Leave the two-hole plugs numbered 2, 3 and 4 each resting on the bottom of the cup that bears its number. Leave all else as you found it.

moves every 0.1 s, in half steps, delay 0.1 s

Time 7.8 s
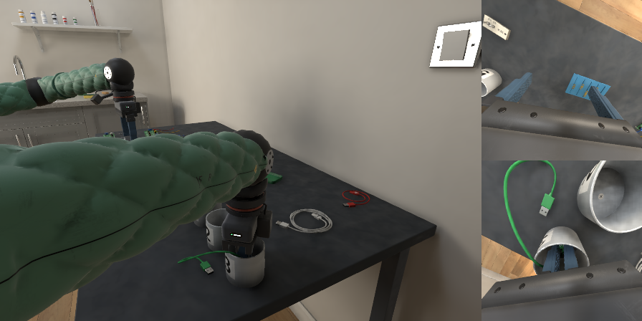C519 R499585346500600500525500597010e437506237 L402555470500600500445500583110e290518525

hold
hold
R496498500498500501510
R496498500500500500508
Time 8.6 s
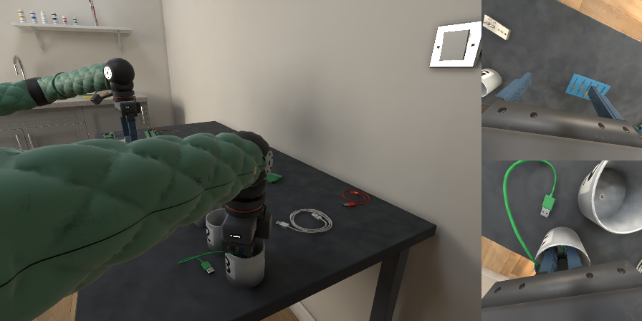C519 R499586346500600500525500597018e437507237 L402555470500600500445500583110e290518525

R498490501
R498472501e506490517
R498452501e503482514
R498432501e502480513
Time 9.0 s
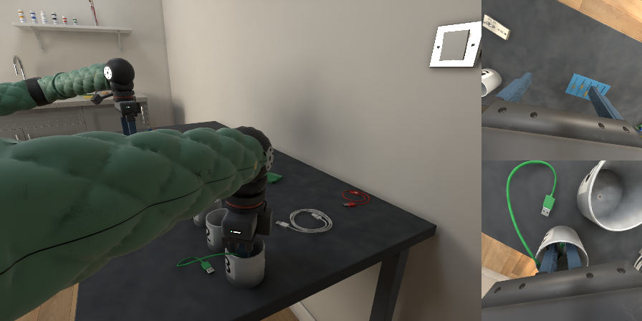C519 R499583346499600500525500597018e437506237 L403555470500600500445500583110e290518525

R497422499e502480513
R497420499e500476513
R498428501
R498442501
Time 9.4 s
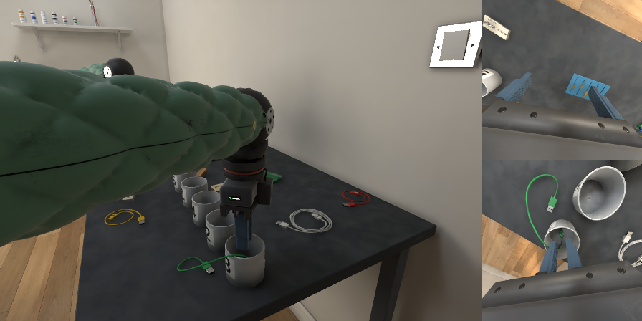C519 R499568346500600500525500597018e435501236 L402556470500600500445500583110e290518525

R498462501
R497482499
hold
hold
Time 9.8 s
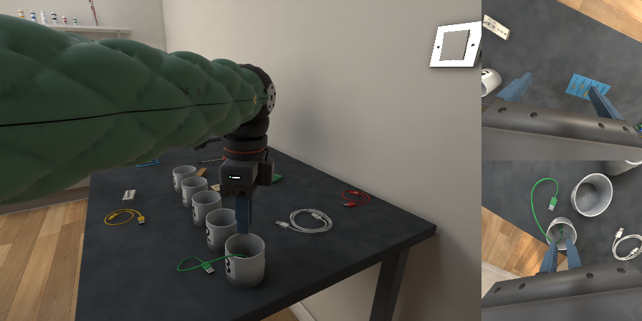C519 R499562346500600500525500597018e435499237 L402555470500600500445500583110e290518525

hold
R476496514500490500503
R453496527500478500506
R426496543500466500500e509492522
R410496553500456500504e510490524
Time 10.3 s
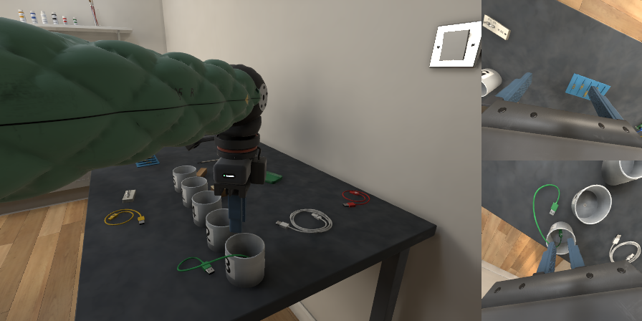C519 R495562349499600500518500598024e435499237 L402555470500600500445500583110e290518525

R393496564500448500500e512486534
R388498566500446500505e515490539
R382498572500444500500e517486548
R382498569500442500504e519488553
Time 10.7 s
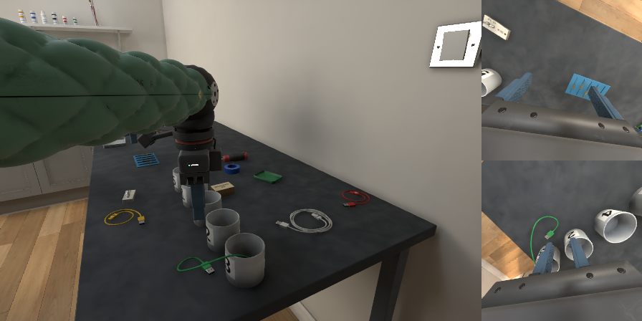C519 R475562361500600500484500599033e436496240 L402556470500600500445500583110e290518525

R384498568500444500500e519486557
R384500568501444502504e520486564
R383498571501444502500e522486572
R385498570500444500505e522486581
